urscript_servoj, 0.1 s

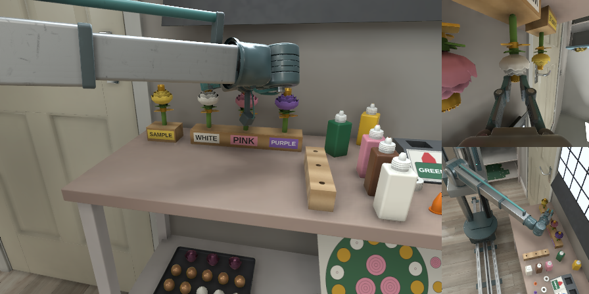R joints -37 84 192 192 73 -102 80, 546 644 955, -76 60 -26, -62 -78 0, 17. Torso joints 615. Base. Camera 737 -37 1077, -22 90 -38, 97 23 -1
servoj([-0.6502, 1.4635, 0.192, 0.192, 1.2733, -1.7809, 1.3980])
rq_move(210)
set_torso([0.615])
set_base([0.000, 0.000, 0.0000])

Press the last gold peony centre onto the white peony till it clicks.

servoj([-0.6501, 1.4598, 0.192, 0.192, 1.2745, -1.7801, 1.3944])
rq_move(235)
